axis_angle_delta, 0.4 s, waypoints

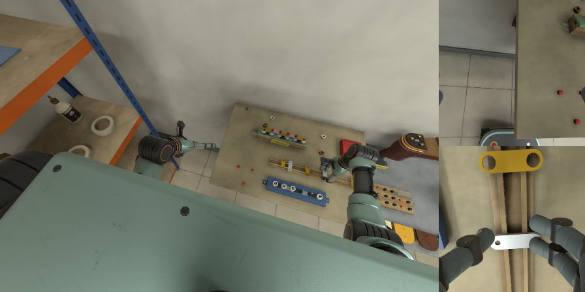R 502 -404 910, 3 1 -100, 100 -1 3, 32, tips 0 -25 146, 12 24 147, -12 24 147. L 394 204 1095, 60 -17 -78, -2 -98 20, 126, tips 0 75 145, 12 -74 147, -12 -74 147. Base. Camera 114 18 1687, 44 13 -89, 29 -96 0

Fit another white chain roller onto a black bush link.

right position: 0.7 -0.8 -0.5; rotation: -0.54 -0.83 0.10 0.4; gripper: 3.1; thumb: 0.0 0.0 0.0; index: 0.0 0.0 0.0; middle: 0.0 0.0 0.0
left position: 0.0 0.0 0.0
base: 0.0 0.0 0.0
